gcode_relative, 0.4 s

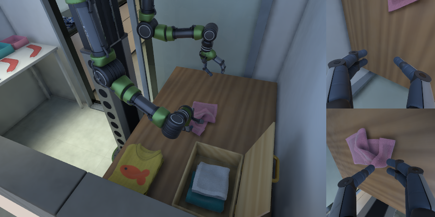R 412 -102 86, 1 52 -85, 6 -85 -52, 26, tips 0 -22 146, 12 21 147, -12 21 146. L 413 273 138, 53 0 -85, -85 0 -53, 59, tips 0 39 146, 12 -38 147, -12 -37 147. Base. Camera 659 -713 813, -39 61 -69, 87 48 -7

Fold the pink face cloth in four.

T1 G91 G1 X2.7 Y14.4 Z19.0 A-6.8 B-4.3 C9.3 S26.3
T2 G91 G1 X0.0 Y0.0 Z0.0 A0.0 B0.0 C0.0 S59.8
